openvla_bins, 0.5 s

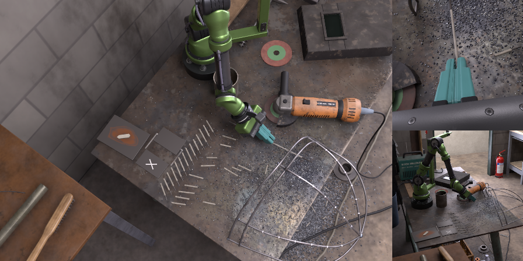R 236 27 1265, 68 58 45, -49 81 -32, 3. Camera 1249, -10 -39 -92

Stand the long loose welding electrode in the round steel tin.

88 99 110 125 74 88 0
